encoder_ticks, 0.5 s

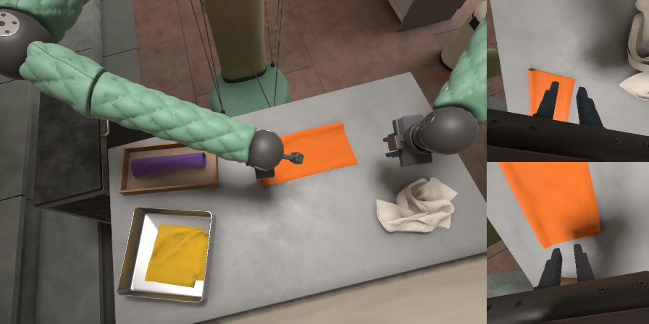R joints 96 29 -116 95 107 -73 -25, 755 -71 96, -25 0 -97, 97 -9 -24, 21. L joints 96 41 -110 88 -74 86 -53, 820 263 153, -28 0 -96, 96 -10 -28, 30. Torso joints 713. Base. Camera 1028 -109 830, -36 -2 -93, 21 97 -10
3142,2372,733,3126,3262,1214,1766,21,3143,2519,793,3048,1207,3021,1450,30,713,0,0,2048

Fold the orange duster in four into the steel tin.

3149,2356,720,3137,3247,1241,1897,31,3139,2519,792,3047,1205,3017,1450,30,719,0,0,2048
